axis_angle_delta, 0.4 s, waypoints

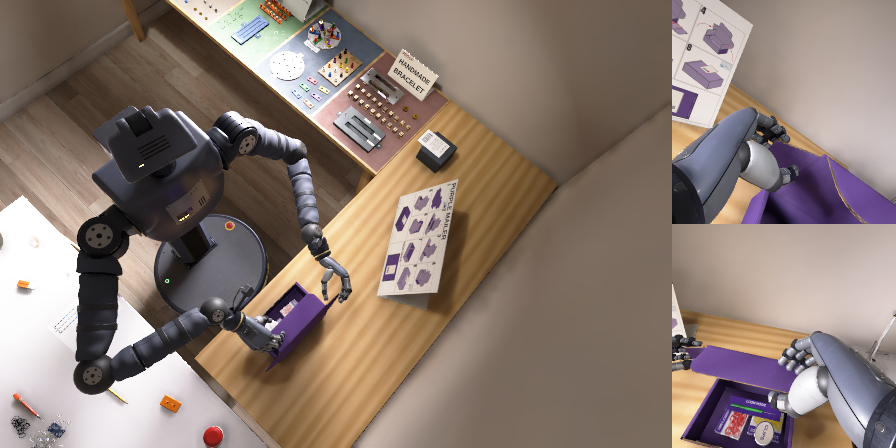R 518 -62 263, 14 47 -87, 99 -13 8, 40, tips 15 20 124, 21 75 125, 4 74 125, -13 75 122, -28 77 110. L 578 147 180, 55 -77 -32, -81 -58 1, 33, tips 15 -23 124, 21 -71 125, 4 -71 125, -13 -72 121, -28 -73 109. Base. Camera 677 -174 1683, -17 32 -93, 73 68 10

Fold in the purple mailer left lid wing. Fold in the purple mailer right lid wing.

right position: -2.0 -7.7 -1.1; rotation: 0.73 -0.25 -0.63 25.1; gripper: 3.9; thumb: 0.0 0.0 0.0; middle: 0.0 -0.1 0.0; little: 0.0 0.0 0.0
left position: -0.2 0.5 -0.4; rotation: 0.16 0.06 0.99 9.7; gripper: 3.4; thumb: 0.0 0.0 0.0; index: 0.0 0.0 0.0; middle: 0.0 0.1 0.0; ring: 0.0 0.0 0.0; little: 0.0 0.0 0.0
base: 0.0 0.0 0.0
